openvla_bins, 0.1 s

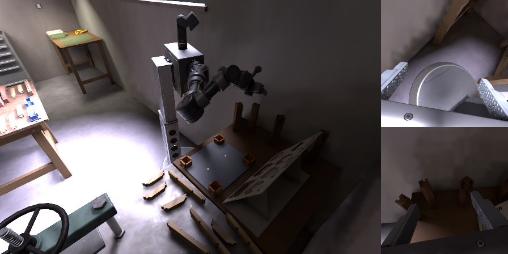R 367 -195 1037, 61 10 78, 72 34 -61, 80. L 31 -184 1838, 57 81 15, -39 43 -81, 110. Base. Camera 1801, -4 -78 -63

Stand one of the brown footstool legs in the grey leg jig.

141 135 131 129 137 137 182 128 128 128 128 128 128 255 128 128 128
